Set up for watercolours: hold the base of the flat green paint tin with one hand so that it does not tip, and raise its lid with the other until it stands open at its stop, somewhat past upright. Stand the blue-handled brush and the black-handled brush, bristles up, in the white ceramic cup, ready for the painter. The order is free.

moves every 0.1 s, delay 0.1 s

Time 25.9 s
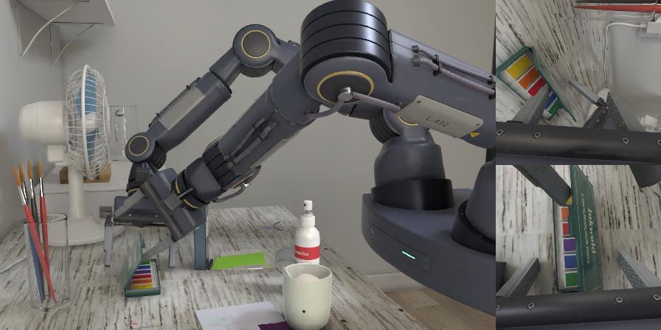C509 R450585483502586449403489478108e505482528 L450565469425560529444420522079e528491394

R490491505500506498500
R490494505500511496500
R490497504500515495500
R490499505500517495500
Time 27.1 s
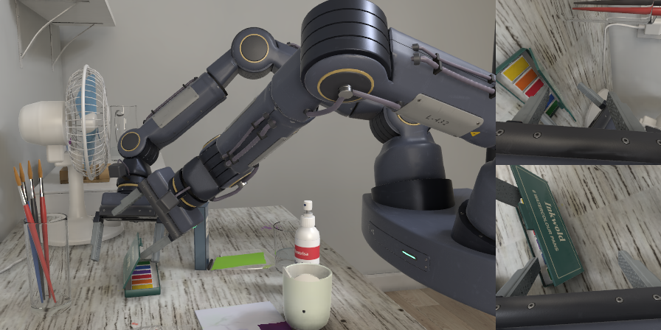C509 R442584487496587450400501509108e505484527 L448565469425560529444420522079e528491394

L481494495e499497506
L483497495e497501507
L489500497e498501505
L495499499e498502503
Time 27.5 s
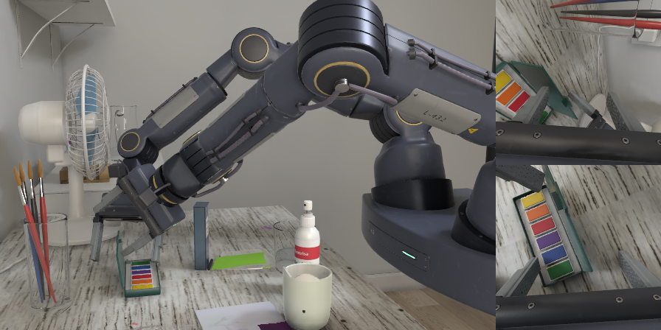C509 R442584487496587450400501509108e505484527 L440563467425560529444420522079e528489397

Le499502501
L501499499
hold
R501498500 L503497499
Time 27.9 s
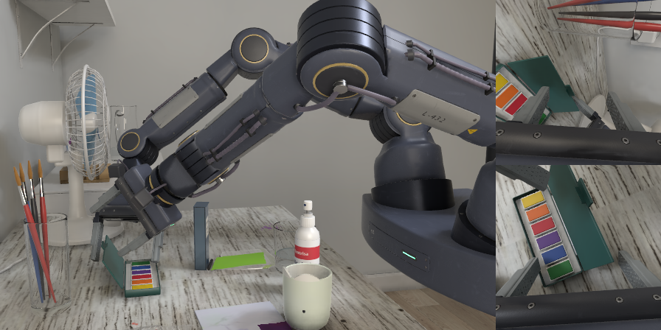C509 R442584487496587450400501509108e505484527 L440563467425560529444420522079e527490397

R501494501 L506492498
R501484503 L512483495
R502472504 L519473493
R503464506 L519468491498502500497
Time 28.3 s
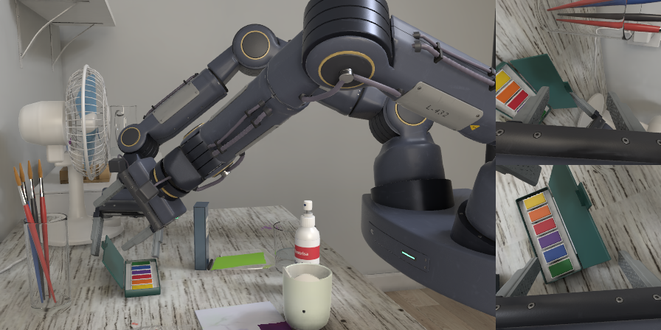C509 R442580488496587450400500509108e506482527 L443559465425560529444420522079e529487396

R505461509 L514470490495504500500
R509462515 L505475490491506500500e515470507
R514462520 L497480490487508501493
R519463525 L491483490485510501486
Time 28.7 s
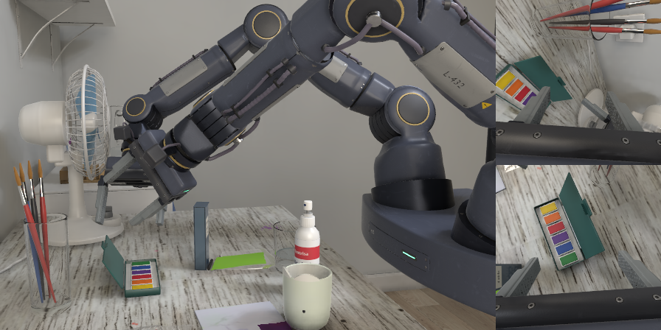C509 R445563493495587450400500509108e513469531 L446547461427563528447423535069e537471396

R524463529 L489484489484511502500
R526465531 L489485490484512502493
R527465532 L488486489483512501500
R527466532 L488486489483511501492
